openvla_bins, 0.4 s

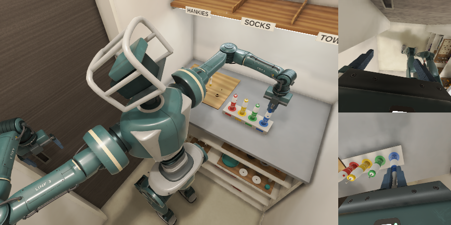R 538 -19 979, 9 65 76, 76 44 -47, 12. L -532 186 814, 9 64 76, 72 -57 40, 110. Base. Camera 943, -9 -64 -76

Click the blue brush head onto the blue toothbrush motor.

128 123 121 127 128 127 0 128 128 128 128 128 128 255 128 128 128
